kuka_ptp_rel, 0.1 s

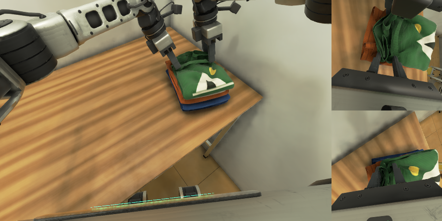R joints 98 14 -123 52 -72 87 111, 554 -210 893, -16 -27 -95, -97 -16 21, 32. L joints 80 2 -84 49 -76 72 -36, 533 -83 893, -11 -48 -87, -96 -16 21, 32. Torso joints 391. Base. Head -6 57. Camera 109 -7 1251, 54 -5 -84, -10 -99 0

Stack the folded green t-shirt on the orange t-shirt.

R: PTP_REL {A1 -0.65, A2 -1.00, A3 0.13, A4 -2.40, A5 0.07, A6 0.39, A7 -1.16}
L: PTP_REL {A1 0.04, A2 -0.76, A3 0.14, A4 -1.89, A5 0.10, A6 0.22, A7 -1.24}
